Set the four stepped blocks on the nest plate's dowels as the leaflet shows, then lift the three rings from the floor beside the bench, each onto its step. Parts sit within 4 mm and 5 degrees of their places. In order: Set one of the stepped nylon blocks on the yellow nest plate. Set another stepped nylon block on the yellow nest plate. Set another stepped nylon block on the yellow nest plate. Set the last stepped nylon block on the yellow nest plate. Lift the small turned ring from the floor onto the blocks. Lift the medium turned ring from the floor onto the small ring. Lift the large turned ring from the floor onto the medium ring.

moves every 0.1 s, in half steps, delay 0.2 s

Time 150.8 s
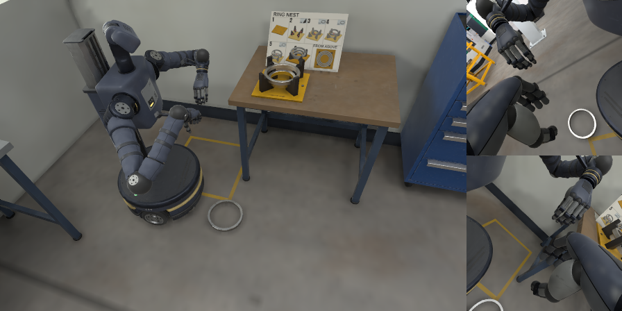C546 R433723513502599514513486598039t515520625i521574626m504574625r487575621l473576609e394714422 L440723567498599486513514598039t515481624i521426626m504426626r488426621l472424610e428715665

R500544500e500544500 L500542500e500544500
R500542500e502542500 L500542500e500542500
R500542500e500542500 L500544500e500544500
R500542500e500542500 L500542500e500542500
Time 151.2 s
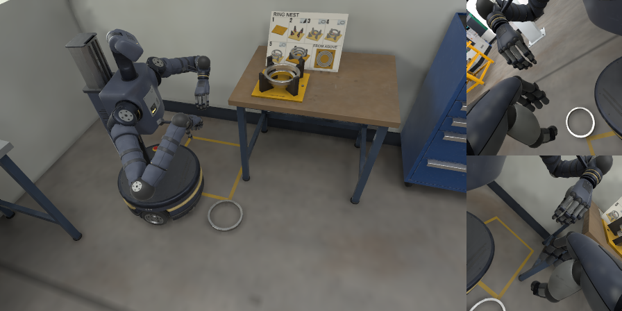C546 R433734513502599514513486598039t515520625i521574626m504574625r487575621l473576609e394724422 L440734567498599486513514598039t515481624i521426626m504426626r488426621l472424610e428724665

R500544500e500542500 L500542500e500542500
R500542500e502542500 L500542500e500542500
R500542500e502544500 L500542500e500544500
R500542500e500544500 L500544500e500544500
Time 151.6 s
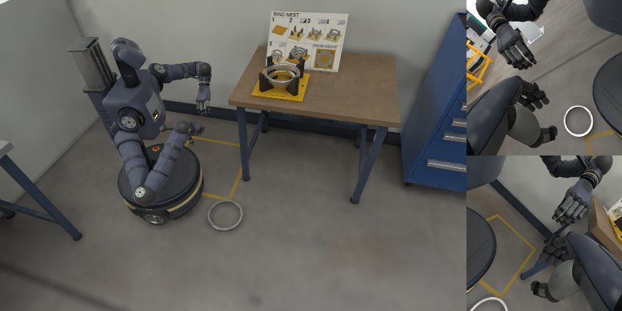C546 R433744513502599514513486598039t515520625i521574626m504574625r487575621l473576609e394733422 L440743567498599486513514598039t515481624i521426626m504426626r488426621l472424610e428734665

R498544500e500544500 L498544500e500544500
R498542500e500544500 L498544500e500544500
R500544500e500544500 L500544500e500544500
R500544500e502544500 L500542500e500544500
